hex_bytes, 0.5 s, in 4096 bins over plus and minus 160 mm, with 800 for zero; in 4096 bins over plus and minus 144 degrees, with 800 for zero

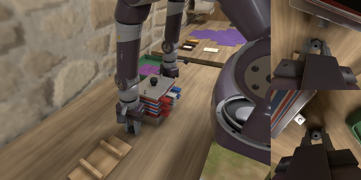R 145 485 740, 1 100 0, -43 1 90, 32. L -40 485 456, 1 100 0, 90 -1 -43, 32. Base. Camera 1324, -3 56 83, 100 6 0

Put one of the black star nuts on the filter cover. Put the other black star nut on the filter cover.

8028015BE800800800C428047FB587800800800FEF800800800
